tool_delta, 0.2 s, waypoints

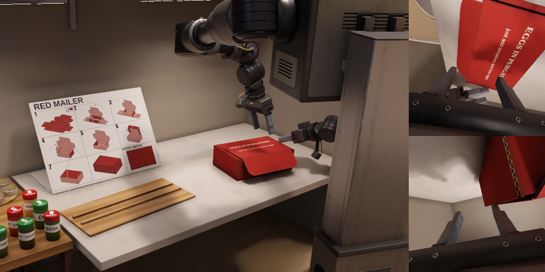R 349 648 1807, -59 44 67, -76 -2 -65, 56. L 237 568 1681, 30 95 6, -51 10 86, 76. Base. Camera 741, 2 34 94, 100 -5 0

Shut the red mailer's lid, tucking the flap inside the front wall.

R509500503501503498501 L501498504496500501500 B500500500
